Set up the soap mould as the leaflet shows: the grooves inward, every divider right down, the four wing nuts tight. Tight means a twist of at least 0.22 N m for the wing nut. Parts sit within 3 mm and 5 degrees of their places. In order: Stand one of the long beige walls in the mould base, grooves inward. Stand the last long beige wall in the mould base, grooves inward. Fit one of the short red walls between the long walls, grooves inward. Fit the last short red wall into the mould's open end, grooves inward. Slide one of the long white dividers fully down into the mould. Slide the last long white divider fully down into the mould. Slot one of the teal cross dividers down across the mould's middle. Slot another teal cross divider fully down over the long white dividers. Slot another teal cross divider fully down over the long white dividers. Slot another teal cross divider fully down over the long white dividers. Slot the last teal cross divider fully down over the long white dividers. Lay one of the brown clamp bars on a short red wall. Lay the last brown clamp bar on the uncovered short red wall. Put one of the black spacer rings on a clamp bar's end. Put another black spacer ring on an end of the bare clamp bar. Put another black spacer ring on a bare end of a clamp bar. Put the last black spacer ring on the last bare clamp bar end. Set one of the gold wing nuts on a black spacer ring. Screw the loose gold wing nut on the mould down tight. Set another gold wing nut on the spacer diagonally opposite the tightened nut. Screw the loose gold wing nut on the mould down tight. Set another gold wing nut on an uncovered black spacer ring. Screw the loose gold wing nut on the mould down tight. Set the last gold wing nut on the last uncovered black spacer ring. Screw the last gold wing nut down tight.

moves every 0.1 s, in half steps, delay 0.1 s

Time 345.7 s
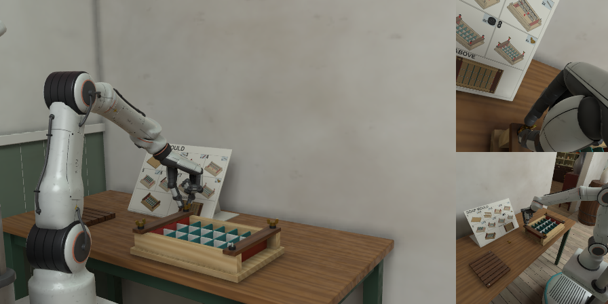C509 R462610662503600502588497546000t521551677i523581678m509562606r486557594l469555584e406512548

R502498501500504500500
hold
Ri500496499
R500496500498502499500
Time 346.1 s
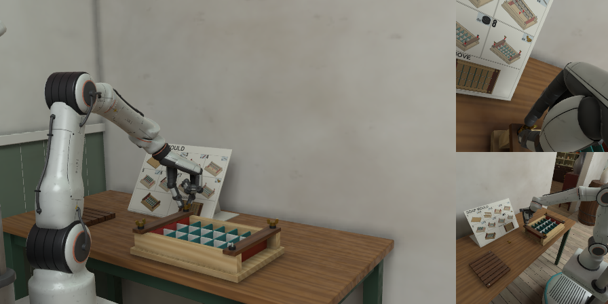C509 R462610663503600502589497545000t521551677i523581678m509562606r486557594l469555584e406512548

R501496498498512499500t502510497
R501498498500524500500i500496499
R501498498500532500500
R501498498500534500500
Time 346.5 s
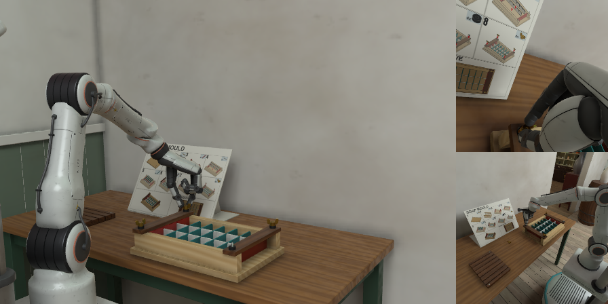C509 R462610662503600501594497534000t521552676i523582678m509562606r486557594l469555584e406513550

R501498498500534500500t502509498
R501498498498532499500i500495499
R503498499498532499500
R503498499498532499500
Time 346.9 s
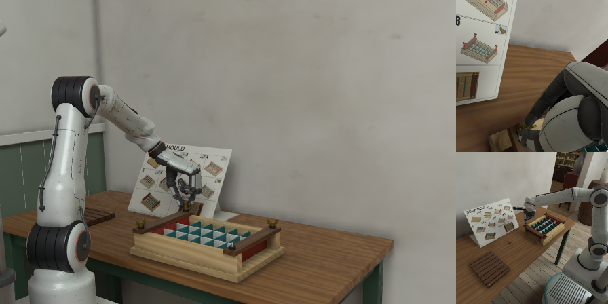C509 R462609662504600500600496509000t522552677i522581678m509562606r486557594l469555584e406515557

R501498498500520500500
R501498498500508500500
hold
hold
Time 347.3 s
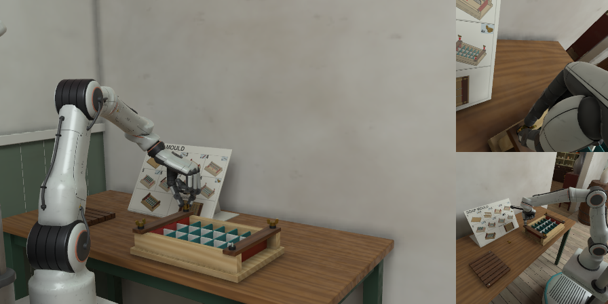C509 R462609662504600500600496496000t522552677i523581678m509562606r486557594l469555584e407516562

R501498498500514500500
R503498499500528500500
R503498499500532500500t501508498
R504498498500532500500
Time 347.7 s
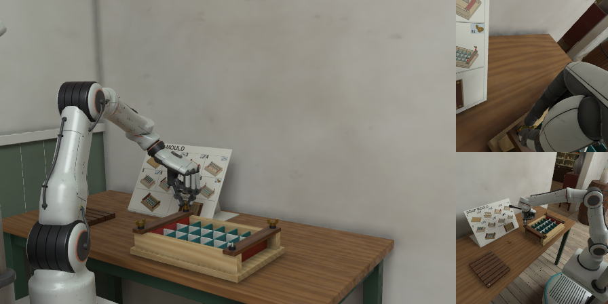C509 R462609663504600500598496483000t521552677i523581678m509562606r486557594l469555584e407518565

R504498498499532502500
R501498498499532502500t501508498i500497499
R502498497500534500500t502507498
R502500497500532500500
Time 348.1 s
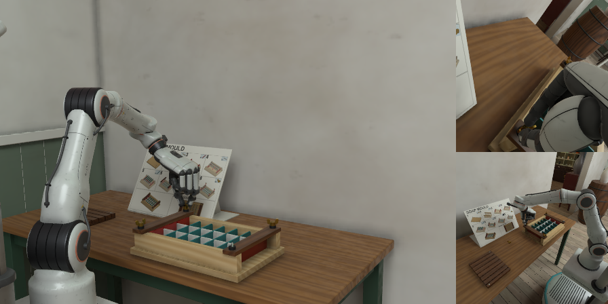C509 R462609663503600499591497460000t521553677i523581678m509562606r486557594l469555584e409522572

R502500497498520499500
hold
Ri500498499
hold
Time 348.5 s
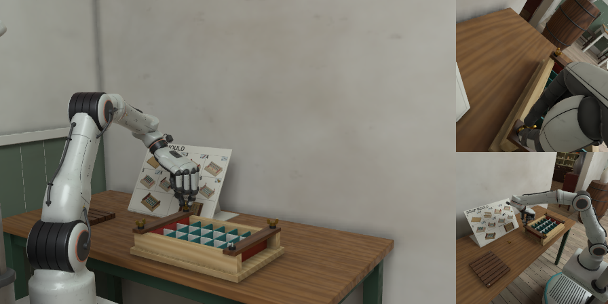C509 R462609663503600498586496449000t522553677i523580678m509562606r486557594l469555584e410525577

R502498497502502501500
R502500497502514501500t501506498
R505500496500528500500i500498499
R505500496499534502500
R502500497499532502500
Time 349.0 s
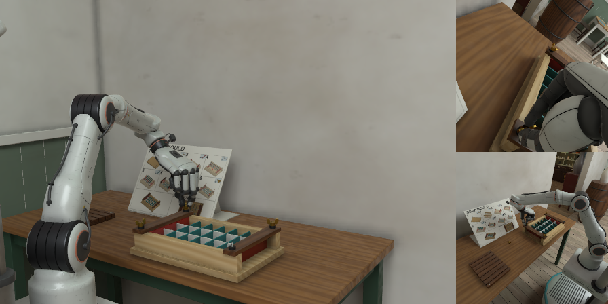C509 R462609663503600498580497440000t521552677i523580678m509562606r486557594l469555584e411527580

R502500497500532500500t502506498
R503500495500534500500i500499500
R503500495500534500500
R502500497499530502500
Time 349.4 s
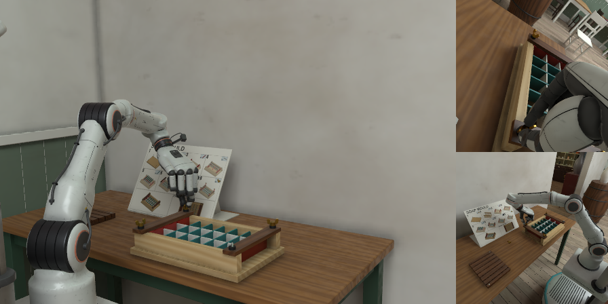C509 R462609662502600498563497422000t521552676i523580678m509562606r486557594l469555584e413533586

R502500497499518502500i500499500
hold
R500500496500502500500i500499500
hold
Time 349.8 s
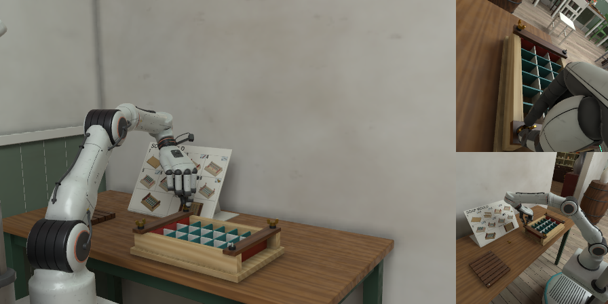C509 R462609663501600497551497414000t521552676i523581678m509562606r486557594l469555584e415537590

R502500497500498500500
R502500497500484500500
R500500496500470500500
R500498496500464500500i500499500
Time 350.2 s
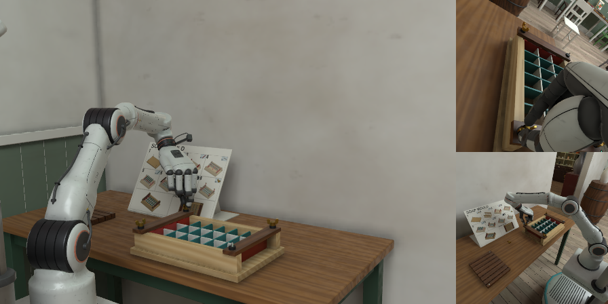C509 R462609663501600497558497418000t522552676i523581678m509562606r486557594l469555584e415536589

R500500496500464500500t501505499
R500498496500464500500t500505499
R500496496501464498500i500500499
R500494496501466498500t499504499
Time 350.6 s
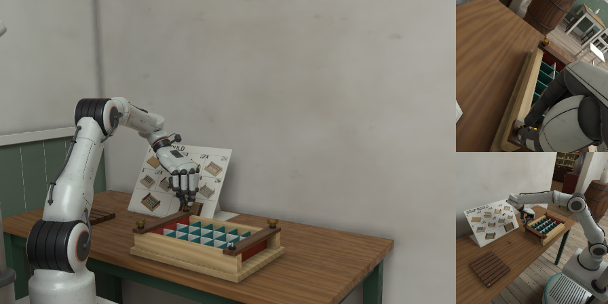C509 R462609662502600497578497437000t523553676i523581678m509562606r486557594l469555584e412529582

R499490497502470501500
R500478496500480500500t498502499
R500470496501488498500i500501501
R499480497501482498500t499497501
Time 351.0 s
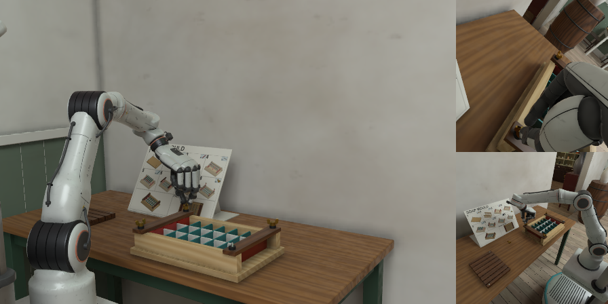C509 R462606662502600498589497454000t522556675i523581678m509562606r486557594l469555584e409524575

R499492497501474498500t500496501
R499498497500470500500
R499496497502468501500
R501498498503466499500
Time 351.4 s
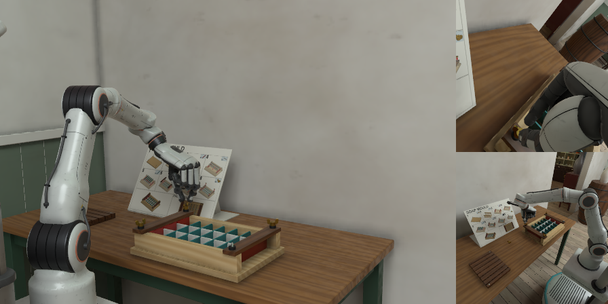C509 R462605662503600498596497471000t521552676i523582678m509562606r486557594l469555584e408521570

R499498497503466499500
R499496497500466500500
R500496496500466500500
R500496496503470499500
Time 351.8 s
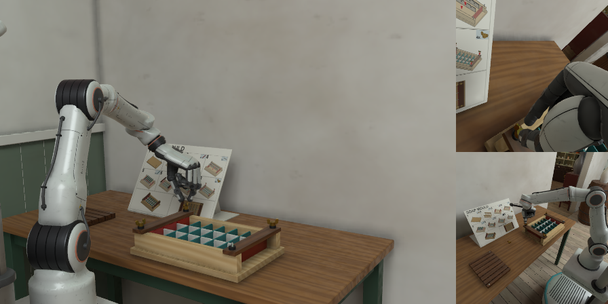C509 R462605662503600498600497497000t521552676i523582678m509562606r486557594l469555584e407517562

R499498497503474499500
R499500497502480501500
R501500498502486501500
R501500498
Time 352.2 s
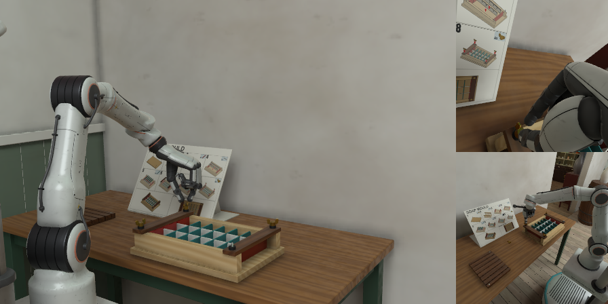C509 R462605662503600500599497515000t521552676i523582678m509562606r486557594l469555584e406514556

hold
hold
hold
R500504496
R500512496
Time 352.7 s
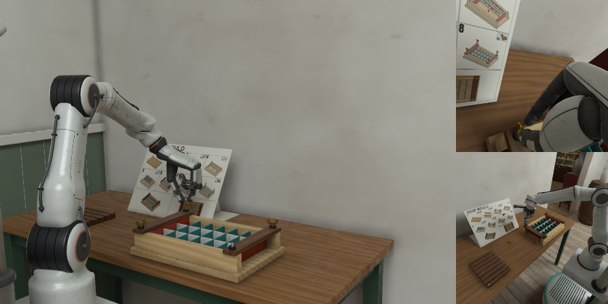C509 R462605663503600500599497517000t521552676i523582678m509562606r486557594l469555584e406514555

R499514497500504500500
R501512498500508500500
R501508498501518498500
R499504497500530500500
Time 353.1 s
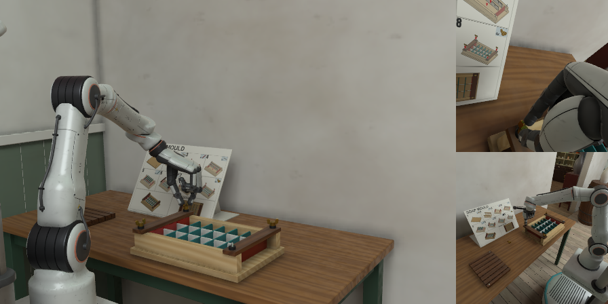C509 R462609662503600500599497512000t521552676i523582678m509562606r486557594l469555584e406514556

R498502499500534500500
R500502500500536500500
R501500498500536500500
R501500498497534501500
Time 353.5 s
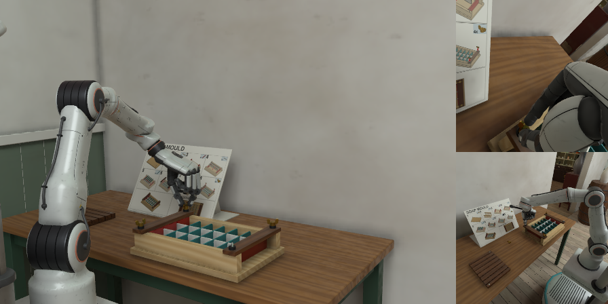C509 R462609662503600500599497486000t521552676i523582678m509562606r486557594l469555584e407517563

R501500498497534501500t500500501
R501500498500536500500
R501500498500536500500
R501500498499536502500t501500500
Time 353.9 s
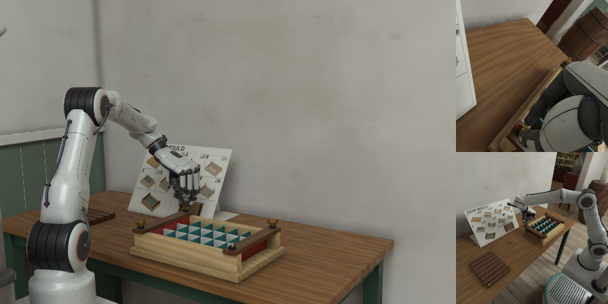C509 R462609662503600499592497460000t520551677i523582678m509562606r486557594l469555584e408522572

R502500497497534501500
R502500497498534499500
R501500498500536500500
R502500497499536502500
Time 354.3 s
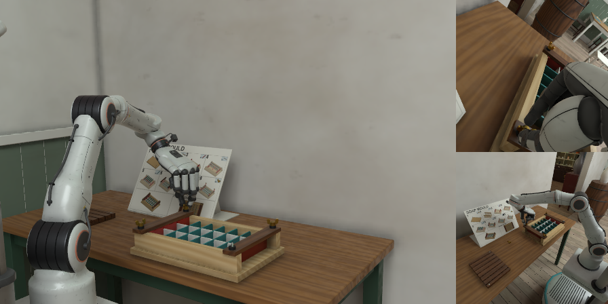C509 R462609662503600498578496437000t521551677i523582678m509562606r486557594l469555584e410527580

R500500496499534502500t501501499
R500500496499534502500
R502500497500536500500
R502500497500534500500
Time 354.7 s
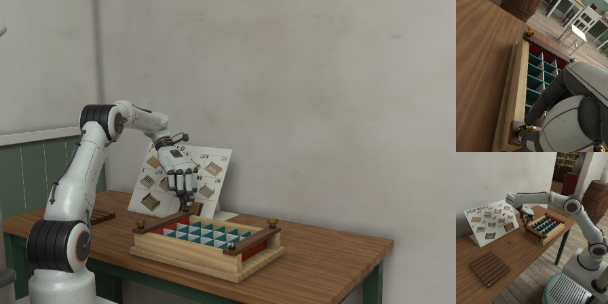C509 R462609662502600497558497419000t521551676i523582678m509562606r486557594l469555584e414534587

R502500497499528502500
R502500497499520502500t501502500
hold
hold
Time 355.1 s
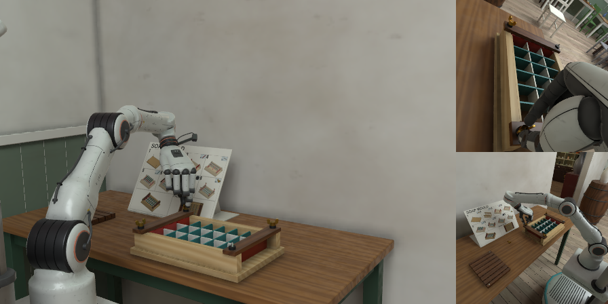C509 R462609662501600497542497409000t521551677i523582678m509562606r486557594l469555584e417540592

R502500497t502503500
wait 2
R502500497500486500500
R501500498500470500500t503503499
R499498497500464500500
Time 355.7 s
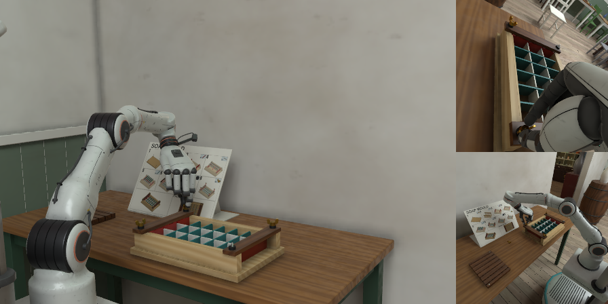C509 R462609662501600497546497411000t521551677i523582678m509562606r486557594l469555584e416539591

R499498497500464500500
R502494497503466499500
R502488497503470499500
R500478496501480498500
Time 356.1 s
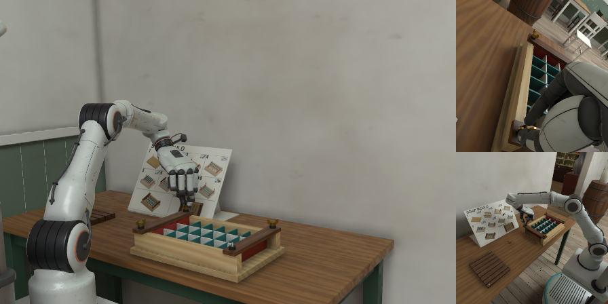C509 R462609662501600497568497427000t523552677i523582678m509562606r486557594l469555584e413532585

R499472497501484498500t500502499
R499480497500480500500t499500500
R499492497500472500500
R499498497500466500500t499498501
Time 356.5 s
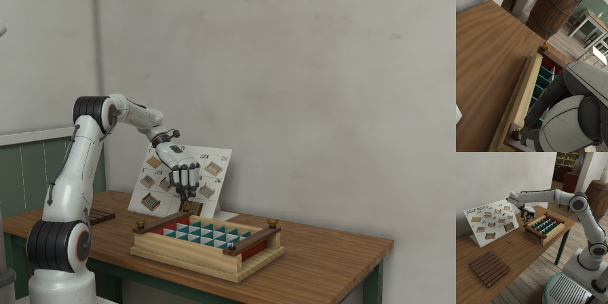C509 R462605662502600498579497438000t523554676i523582678m509562606r486557594l469555584e411527580

R499496497501464498500
R499496497501464498500t499499500
R499496497503464499500
R499496497502464501500
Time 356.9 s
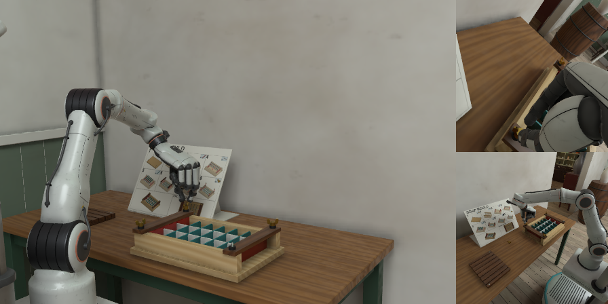C509 R462605662503600498592496461000t522552677i523582678m509562606r486557594l469555584e409522572

R500496496502464501500
R500498496501464498500
R500496496501464498500
R499496497502464501500
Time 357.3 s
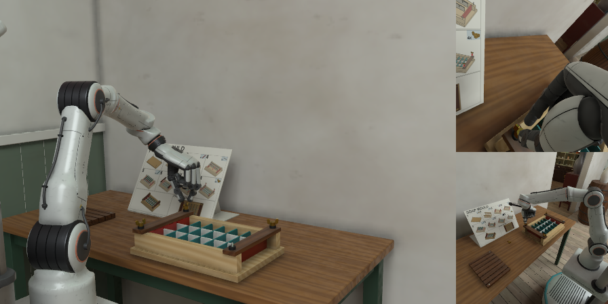C509 R462605662503600499599496489000t521552677i523582678m509562606r486557594l469555584e407517563

R500496496502464501500
R500498496503464499500
R499498497503464499500
R500496496503464499500
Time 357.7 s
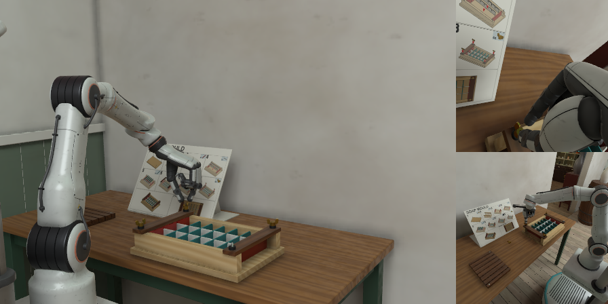C509 R462605662503600500599497517000t521552677i523582678m509562606r486557594l469555584e406514555

R500496496502464501500
R500496496502464501500
R502498497502464501500
R502498497502464501500
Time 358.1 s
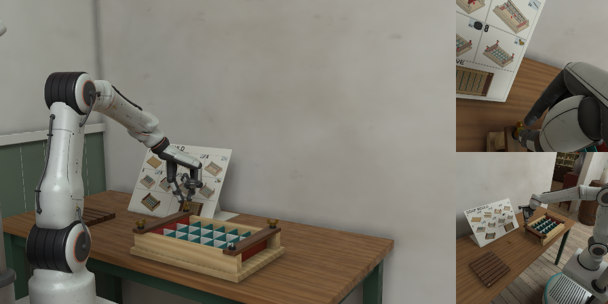C509 R462605662503600501588497546000t521552677i523582678m509562606r486557594l469555584e406511546

R501496498503464499500
R501498498503464499500
R502496497502464501500
R500498496501464503500
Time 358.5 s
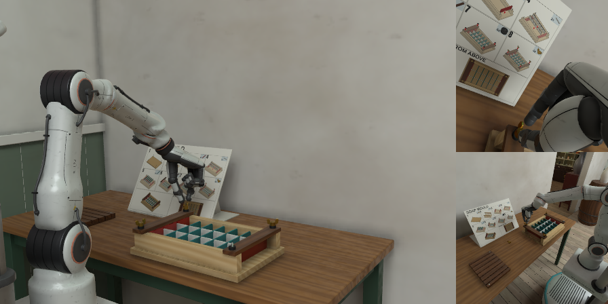C509 R462605662503600502572497569000t521552677i523582678m509562606r486557594l469555584e406511542

R502498497502464501500
R501498498502462501500
R501498498502462501500
R501498498502464501500
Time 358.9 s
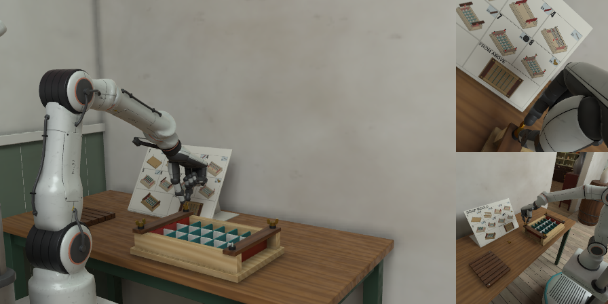C509 R462605662502600502552497585000t521552677i523582678m509562606r486557594l469555584e406510541

R502498497502464501500
R501498498501464503500
R501496498501464503500
R501498498501464503500
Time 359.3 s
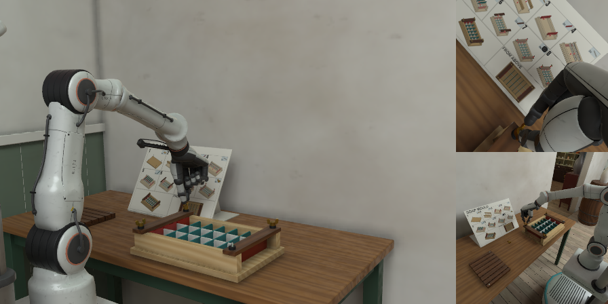C509 R462605662501600502523497597000t521552677i523582678m509562606r486557594l469555584e409511542

R501498498502464501500
R500498500501462503500
R499498497501462503500
R499498497501464503500
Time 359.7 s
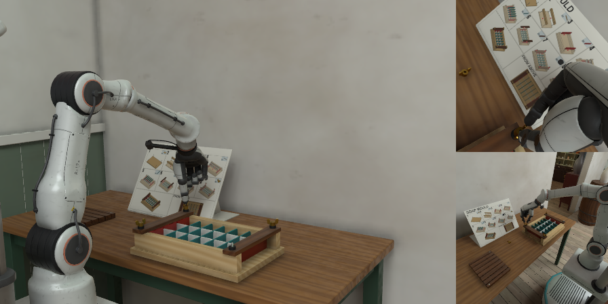C509 R462605662501600503499497600000t521552677i523582678m509562606r486557594l469555584e412512545

R499498497501464503500
R500498500501462503500
R500500500499464502500
R501500498499464502500
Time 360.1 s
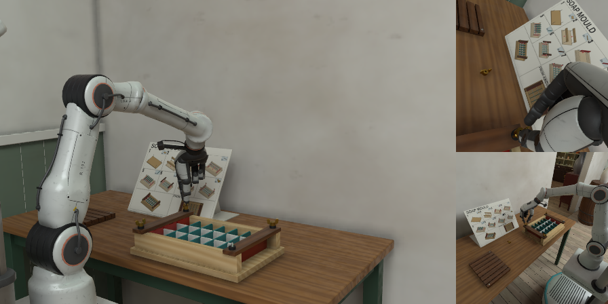C509 R462605662500600504471496596000t521552677i523582678m509562606r486557594l469555584e417514550

R499500497499462502500
R499498497498462503500
R499498497498464503500
R501498498499464502500
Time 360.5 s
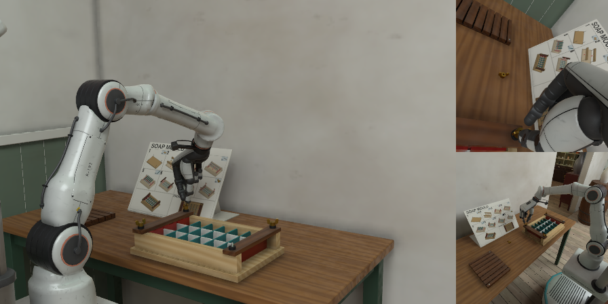C509 R462605662499600503445497584000t521552677i523582678m509562606r486557594l469555584e423517556

R501498498499464502500
R499500497499466502500
R498500499499472502500
R498500499499478502500
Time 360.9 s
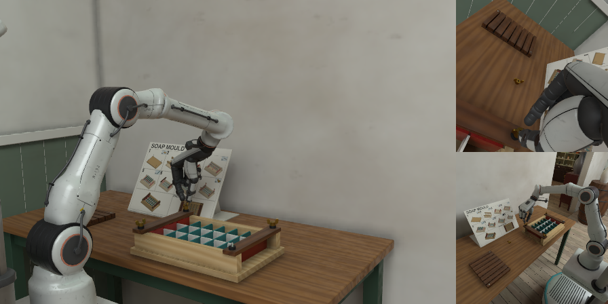C509 R462605662498600503423496564000t521552677i523582678m509562606r486557594l469555584e430523564

R501502498499484502500
R501502498
hold
hold
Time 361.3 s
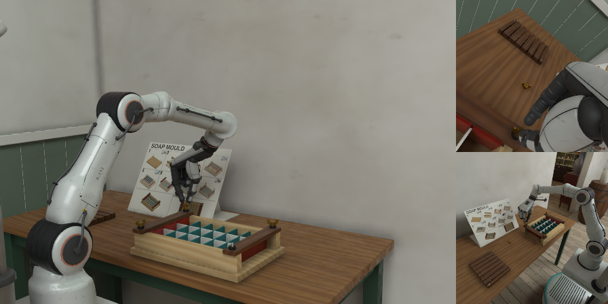C509 R462605662497600503417496556000t521552677i523582678m509562606r486557594l469555584e431525566

R498506499
R498512499498500499500
R499514497498502499500
R499512497500508500500
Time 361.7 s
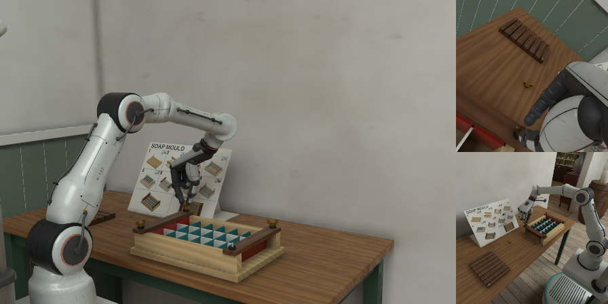C509 R462607663497600502417497556000t521552677i523582678m509562606r486557594l469555584e431525567

R499508497502520501500
R499504497500532500500
R499500497500536500500
R499500497501538498500
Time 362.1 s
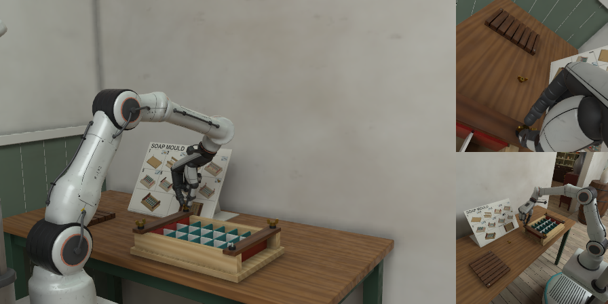C509 R462609662497600501431497572000t521552676i523582678m509562606r486557594l469555584e428522563

R499500497501538498500
R498498496503536499500
R498498496503536499500
R498498499501538498500
